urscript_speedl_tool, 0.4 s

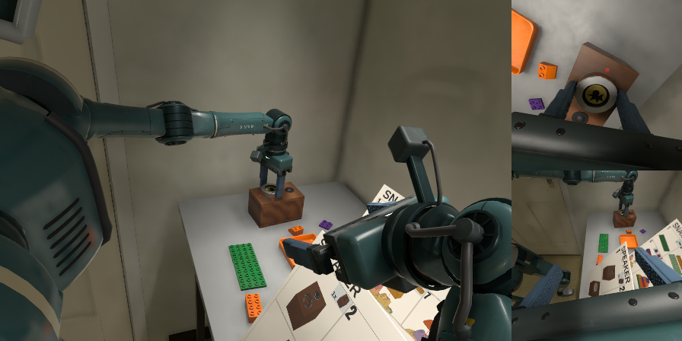R 109 261 350, -30 52 80, 88 -17 44, 110. L 77 568 951, -1 100 -1, -61 0 80, 61. Base. Camera 672, 3 47 88, 100 -6 0

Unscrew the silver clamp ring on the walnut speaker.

speedl(in_tool([0.000, 0.000, 0.000, 0.00, 0.00, 0.00]), a=5) # right
rq_move(0) # right
speedl(in_tool([0.000, -0.001, 0.000, 0.00, -0.01, -0.01]), a=5) # left
rq_move(144) # left
set_base([0.000, 0.000, 0.000])
